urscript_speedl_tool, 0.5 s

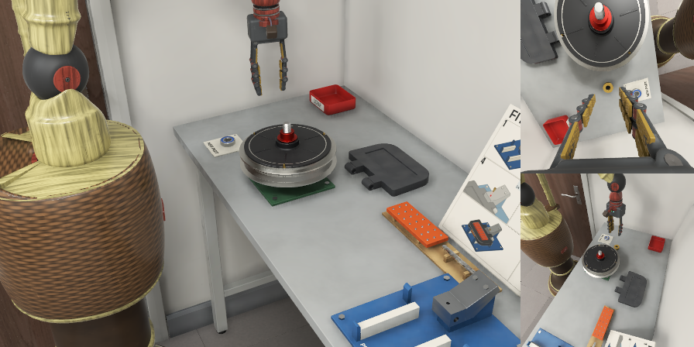R -10 682 1528, 0 100 1, -99 0 -17, 50. Base. Camera 874, -3 53 85, 100 5 0

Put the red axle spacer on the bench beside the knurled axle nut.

speedl(in_tool([0.217, -0.016, -0.040, 0.00, 0.00, 0.67]), a=5)
rq_move(158)
set_base([0.000, 0.000, 0.000])
